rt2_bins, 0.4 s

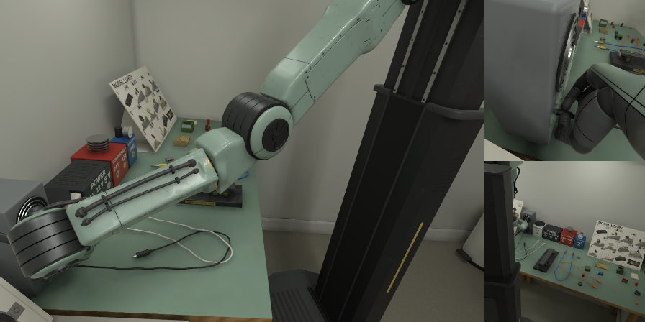R 741 66 796, 42 -14 -90, -32 -95 0, 1, tips 21 41 129, 24 67 132, 8 54 76, -13 52 67. Base. Camera 524 531 1263, -28 -85 -46, -96 27 9

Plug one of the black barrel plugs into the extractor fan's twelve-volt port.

0 121 130 140 128 128 128 233 129 123 128 127 136 128 128 127 131 128 127 130 128 128 128
